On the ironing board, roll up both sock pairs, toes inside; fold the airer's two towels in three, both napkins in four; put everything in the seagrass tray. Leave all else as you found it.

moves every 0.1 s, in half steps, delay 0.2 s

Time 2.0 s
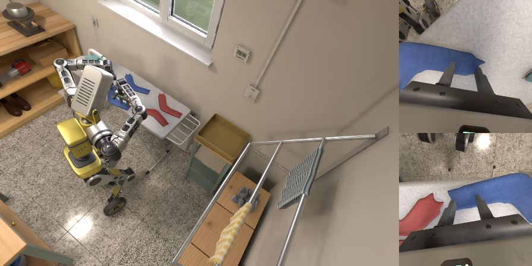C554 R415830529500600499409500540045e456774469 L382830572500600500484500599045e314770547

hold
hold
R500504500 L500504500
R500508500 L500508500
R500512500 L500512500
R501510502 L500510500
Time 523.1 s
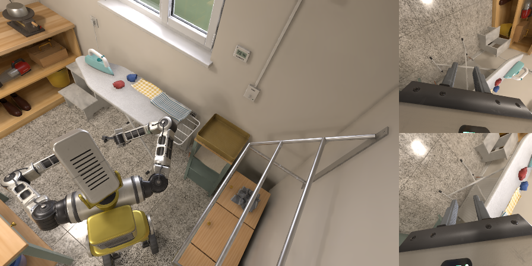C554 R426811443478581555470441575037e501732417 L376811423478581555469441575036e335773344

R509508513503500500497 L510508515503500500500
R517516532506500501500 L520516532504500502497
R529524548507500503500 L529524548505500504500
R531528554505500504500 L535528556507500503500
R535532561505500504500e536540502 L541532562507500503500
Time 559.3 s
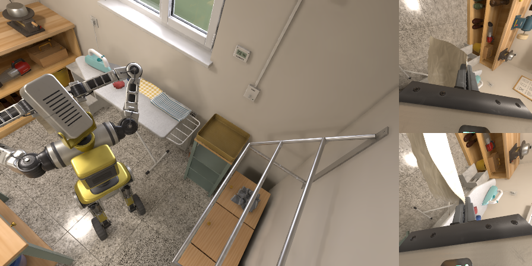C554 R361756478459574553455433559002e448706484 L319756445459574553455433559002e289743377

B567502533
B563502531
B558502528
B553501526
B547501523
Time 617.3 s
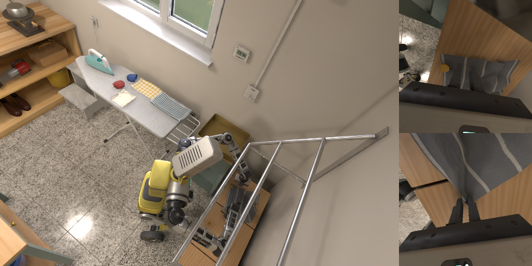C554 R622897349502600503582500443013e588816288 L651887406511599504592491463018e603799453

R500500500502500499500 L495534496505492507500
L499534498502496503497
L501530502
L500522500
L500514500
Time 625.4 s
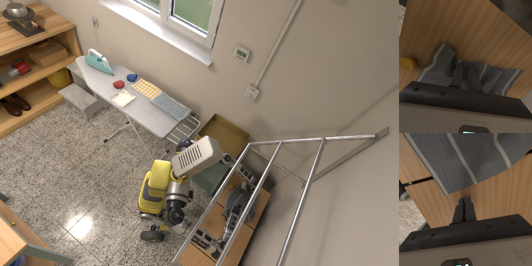C554 R624897344502600503583500444000e587816286 L665899399503599510596500472015e605817424

L500502500
hold
L503504500
hold
hold
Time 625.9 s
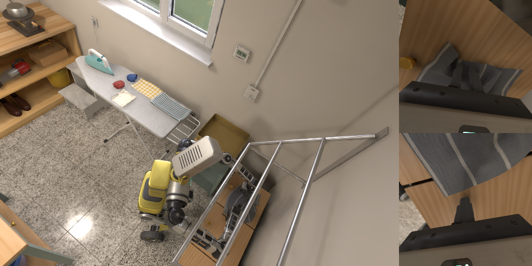C554 R624897345502600503583500444000e587817286 L666899399503599510596500472016e605817424

R501496504500498500510 L498494501500504500500
R498492511500496500518 L498484504502512499504
R495490518498492501500 L496472508502522499500
R494492523497488500509 L489470512503528498504
R493494529497486500500 L479474519502530496500
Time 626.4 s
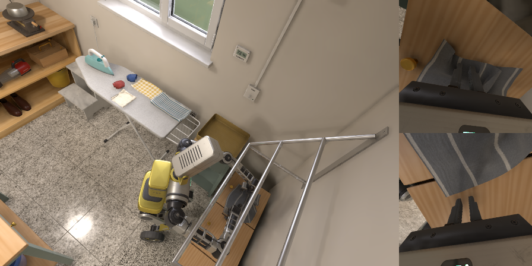C554 R624896346502600503583500445018e588816286 L665897400503599510595500468020e605815426

R493498532498488501505 L474482526502532496504
R493500532498488501500 L471492528503532498500
R495502531497488500500 L470502526502532499504
R493504529497486500500 L471512525502532499500
R495506528498488501500 L478520520503530498500
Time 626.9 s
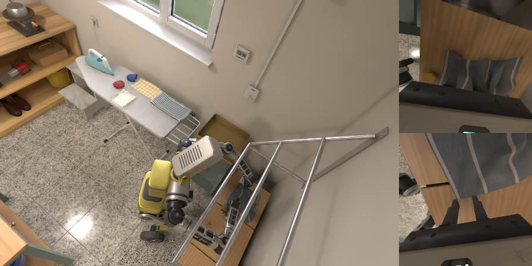C554 R622895353501600501589499454032e590816292 L660892405509599511583499444028e606806441

R497510519498490501500 L486524512503524498500
R496514512500494500500 L495524506502516499500
R497518507 L497524502
R500520503 L500522500
R500514500 L500514500
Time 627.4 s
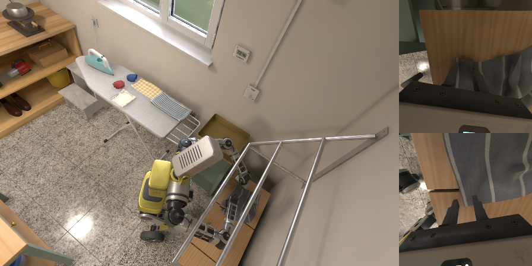C554 R621897359501600499593498463032e592817298 L655896409514599510567499426032e604806448

hold
hold
L500498500
L498490501
L493490505499490498500
L485494510500478497500
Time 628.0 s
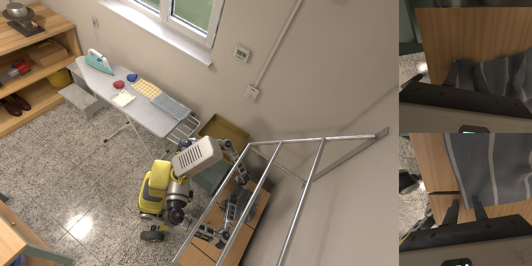C554 R621899359502600500593498463032e592819298 L655899409514599511566499425032e604807448

L480500514502474499500
L482502513502476499500
L489510508502484499500
L497514502
L500512500
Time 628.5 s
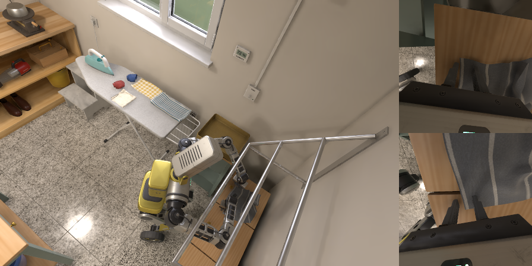C554 R621899359502600500593498463032e592818298 L651897412513598513578498437032e604805451

hold
hold
R503504498500500500495 L502506499501500502495
R505504497500500500490 L503506498
R505504497 L503506498501500502495
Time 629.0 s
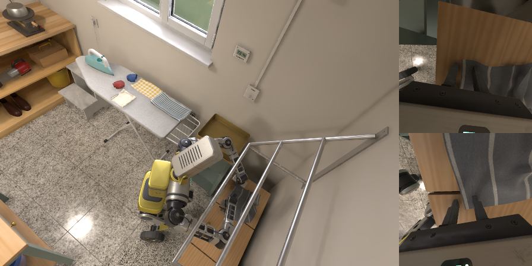C554 R621899359502600500593498463030e592819298 L651899412513598514580498439032e604806450

R505504497498500501496 L503506498498502501492
R507504495 L503506498
R507504495500500500495 L503506498501500502494
R507504495 L504506495
R507504495501500502493 L504506495501500502495
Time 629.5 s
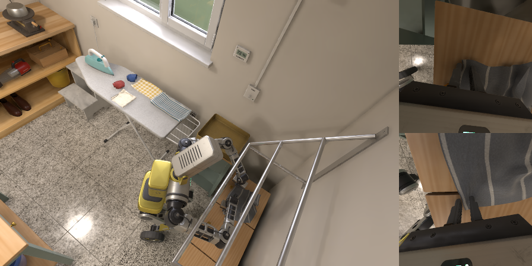C554 R622899359502600499593498464015e592818299 L652899411513598513579498439013e604806449

R507504495501500502493 L505506494
R509504496500500500495 L505506494500500500497
R507504495
L502506499
hold
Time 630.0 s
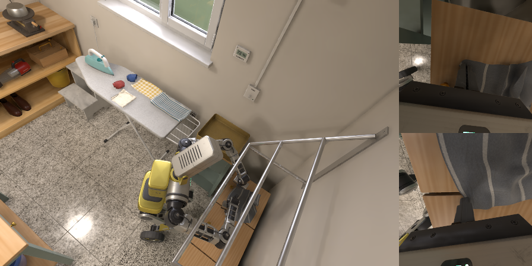C554 R624899358502600500593498464000e592818298 L654899410513598515580499440002e604807447

L502506499500502500497
hold
hold
R496500501498502501518 L500500497
R490494502498502501536 L502494496
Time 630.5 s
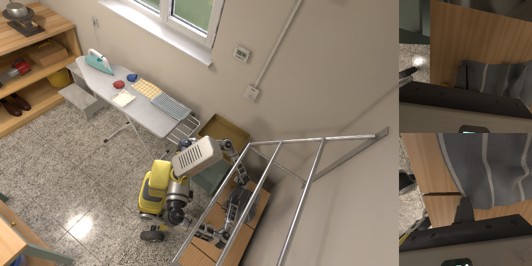C554 R624899358502600500593498464000e592818298 L654899410513598514579499439002e604807447

R485488506500500500500 L504488495
R486486505 L502486496
R492488503 L501486494
R498494501501500502500 L502488496
L502492496
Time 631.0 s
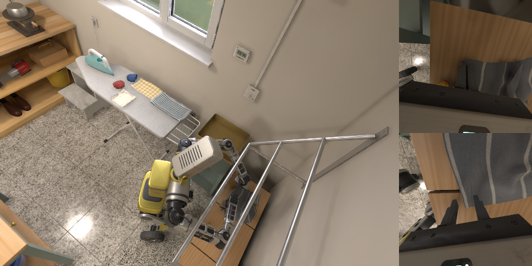C554 R621897359502600499593498463036e592817298 L654896409513598514579499439002e605806447

R500500500500500500503
hold
L501500502
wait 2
L500500500
hold
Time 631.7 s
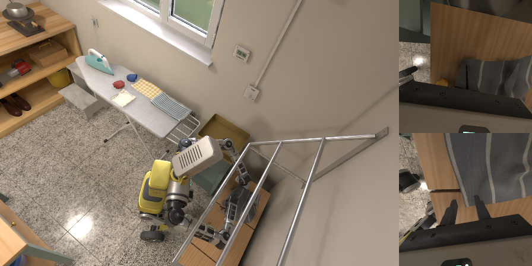C554 R621896359501600500593499463039e592817298 L655895409513598514579499439002e605805447

hold
hold
hold
R500498500 L502500499
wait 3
R502508499501500502497
R503518500501500502497
R503522500
R503520500
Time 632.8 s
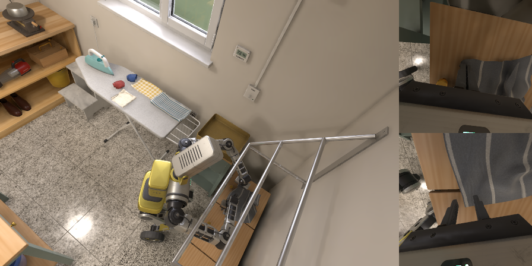C554 R621897359501600500593499463036e592817297 L655895408513598514579499439002e605805446

R500512500
R499510498498500501496
R500510497
R500510497501500502495
R503510498
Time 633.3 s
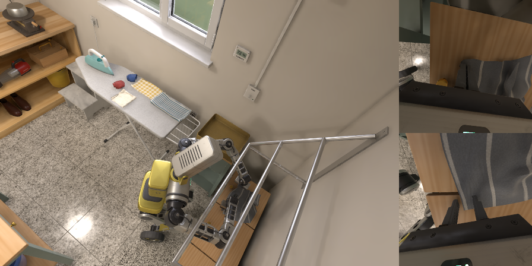C554 R622899359501600499593499463032e592819299 L655895409513598514579499439002e605805446

R503510498501500502495
R505510497
R504510495
hold
hold
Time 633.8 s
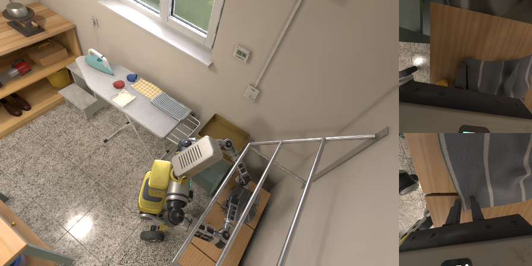C554 R623899359501600500593499463022e592819299 L655895409513598514579499439002e605805446

R500510497
hold
R500510497500500503500
R500510497501500504500
R500508497502500506496
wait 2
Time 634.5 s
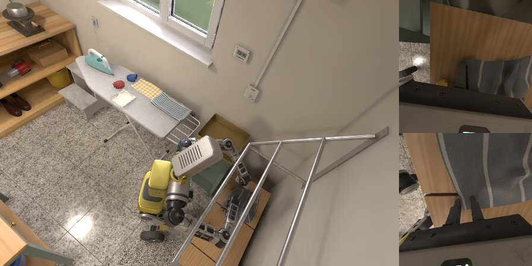C554 R624899359499600500593501464022e592819299 L655895408513598514579499439002e605805446

R498510497
R498510497501500502496
hold
R499510498500500503497
hold
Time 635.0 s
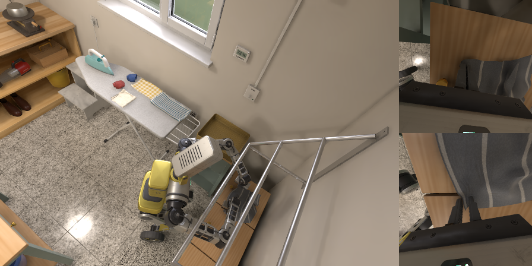C554 R624899359499600501593502464015e592819299 L655895409513598514579499439002e605805446

hold
hold
R502508496501500502494
R505508494501500502494
R505506494501500502495
